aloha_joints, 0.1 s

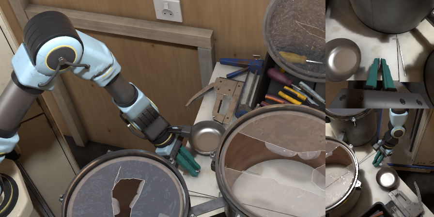R joints 1 40 1 124 78 -23 148, 665 -222 15, 33 -38 -86, -75 -66 0, 10. Torso joints 604. Camera 403 -951 1294, 17 59 -79, 89 -43 -13
[0.010, 0.695, 0.012, 2.167, 1.357, -0.403, 2.580, 0.12, 0.604]

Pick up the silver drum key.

[0.010, 0.690, 0.011, 2.168, 1.364, -0.400, 2.572, 0.00, 0.604]
